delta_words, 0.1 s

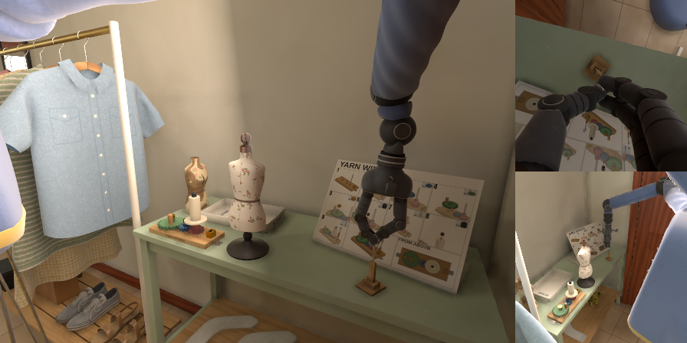R 292 327 656, -10 99 -1, -93 -9 36, 0, tips 0 -4 175, 15 5 176, -15 6 177. Base. Camera 469, 0 24 97, 100 1 0

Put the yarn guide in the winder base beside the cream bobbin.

R left 1 up 12 tipaway 0 open 1t500510494i500494498m500491496 B500500500
